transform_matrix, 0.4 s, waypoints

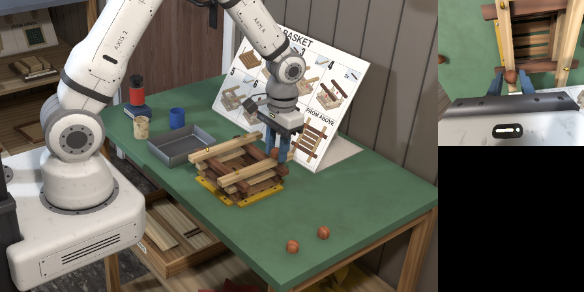R 500 -129 94, -1 0 -100, 2 100 0, 34. Base. Camera -320 -975 828, 52 68 -53, 81 -59 3
matrix: -1.000 0.020 -0.009 0.500 0.020 1.000 -0.002 -0.129 0.009 -0.002 -1.000 0.094; gripper: 0.034
base: 0.000 0.000 0.000

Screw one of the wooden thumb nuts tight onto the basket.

matrix: -0.589 -0.808 -0.003 0.500 -0.808 0.589 -0.003 -0.129 0.004 0.001 -1.000 0.094
